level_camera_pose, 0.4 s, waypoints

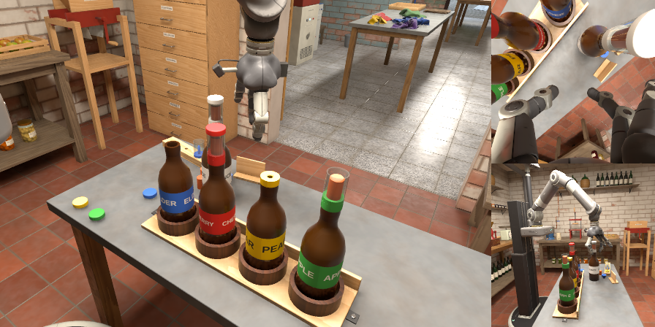R 34 352 770, -1 100 6, -13 -6 99, 53, tips 0 -39 176, 30 124 157, 0 37 178, -30 124 157. Camera 612, 2 52 85, 100 -3 0
R509588442499600506487494599053t500500500i500500500m500500500r500500500

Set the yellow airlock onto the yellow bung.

R501602477500600506498494600053i500501500m500500499r500500501
